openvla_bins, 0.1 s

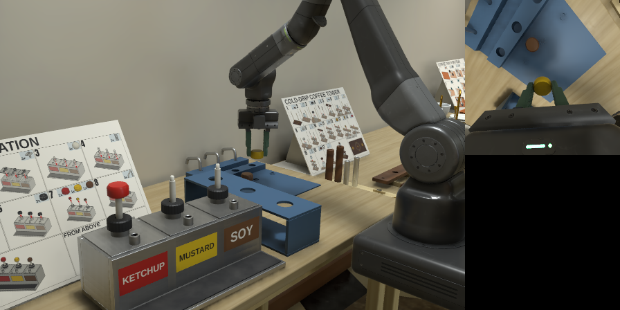R 71 -9 1427, -1 96 28, 100 -1 5, 36. Base. Camera 503, 1 -96 -28

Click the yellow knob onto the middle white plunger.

121 125 110 128 128 128 60 128 128 128
